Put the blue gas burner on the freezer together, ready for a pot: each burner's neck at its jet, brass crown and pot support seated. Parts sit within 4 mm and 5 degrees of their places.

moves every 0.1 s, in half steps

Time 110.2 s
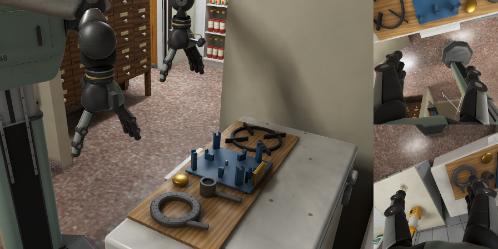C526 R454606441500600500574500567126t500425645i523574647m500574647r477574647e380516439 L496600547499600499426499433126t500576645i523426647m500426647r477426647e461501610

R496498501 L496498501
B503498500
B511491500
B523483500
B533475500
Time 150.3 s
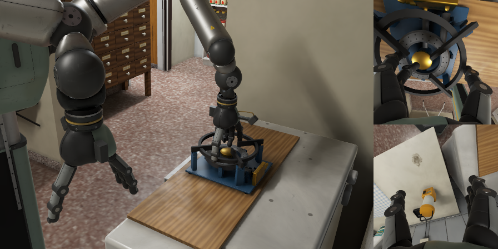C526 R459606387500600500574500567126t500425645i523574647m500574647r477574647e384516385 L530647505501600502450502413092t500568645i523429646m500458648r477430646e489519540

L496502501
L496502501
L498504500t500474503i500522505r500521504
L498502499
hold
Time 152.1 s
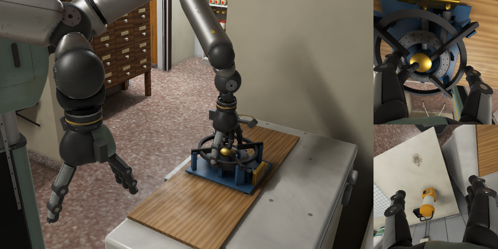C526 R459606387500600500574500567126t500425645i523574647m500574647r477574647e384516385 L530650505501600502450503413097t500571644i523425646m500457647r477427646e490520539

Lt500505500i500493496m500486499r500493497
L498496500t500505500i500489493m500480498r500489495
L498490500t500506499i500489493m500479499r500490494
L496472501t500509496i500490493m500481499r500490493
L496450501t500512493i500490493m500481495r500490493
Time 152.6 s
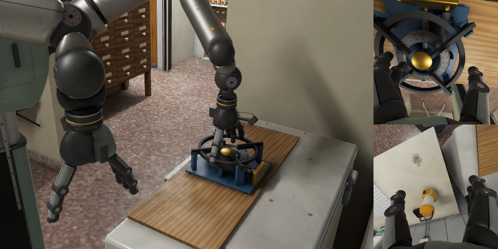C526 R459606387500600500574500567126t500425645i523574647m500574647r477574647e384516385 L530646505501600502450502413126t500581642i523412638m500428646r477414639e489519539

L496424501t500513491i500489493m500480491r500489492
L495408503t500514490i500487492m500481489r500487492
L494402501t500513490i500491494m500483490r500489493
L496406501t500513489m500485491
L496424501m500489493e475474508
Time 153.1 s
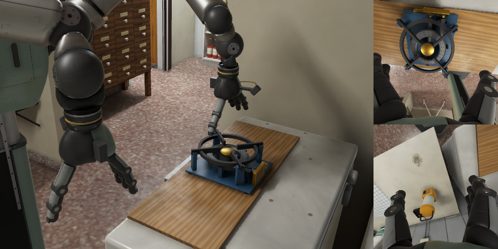C526 R458606387500600500574500567126t500425645i523574647m500574647r477574647e384516385 L530622505502600502450503413126t500599629i523398629m500402632r477398629e479506543

L496444501e487492515
L498472500e498502509
L498490500m500499499
hold
Lt500500499
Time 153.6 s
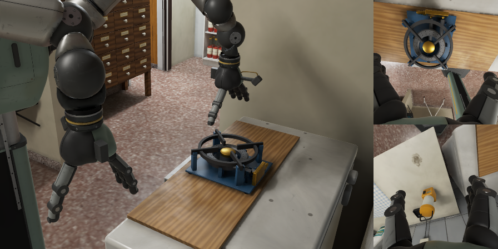C526 R459606388500600500574500567126t500425645i523574647m500574647r477574647e384516385 L530617505501600502450502413126t500602625i523398629m500398629r477398629e477504546

hold
hold
hold
hold
hold
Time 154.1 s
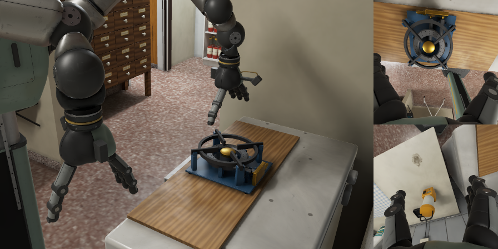C526 R459606388500600500574500567126t500425645i523574647m500574647r477574647e384516385 L530617505501600502450502413126t500602625i523398629m500398629r477398629e477504545

hold
hold
hold
hold
hold
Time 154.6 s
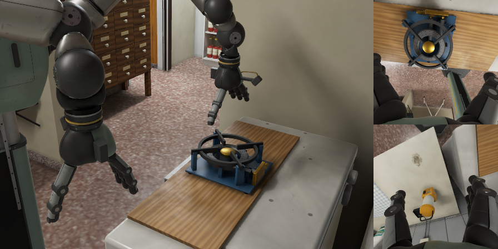C526 R459606388500600500574500567126t500425645i523574647m500574647r477574647e384516385 L530617505501600502450502413126t500602625i523398629m500398629r477398629e477504545

done
